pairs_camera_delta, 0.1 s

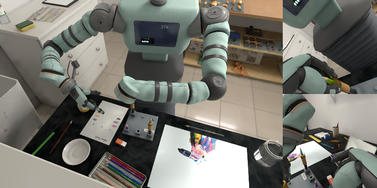R -161 33 680, 74 26 63, 28 73 -63, 61, tips 13 -11 103, 13 89 104, 5 36 62. L -40 27 755, 0 65 76, 10 76 -65, 11, tips 13 -27 105, 20 -50 106, 5 -51 106. Base. Camera 1457, 0 -66 -75

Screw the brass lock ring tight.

R: position x=+0 y=+0 z=+0 grip=+1 thumb thumb_x=+0 thumb_y=+0 thumb_z=+0 index index_x=+0 index_y=+0 index_z=+0 middle middle_x=+0 middle_y=+0 middle_z=-1 | L: position x=-1 y=+0 z=-1 rotation rx=-0.5 ry=+6.9 rz=+7.9 grip=-2 thumb thumb_x=+0 thumb_y=+0 thumb_z=+0 | base forward=+0 left=+0 turn_left=+0.0
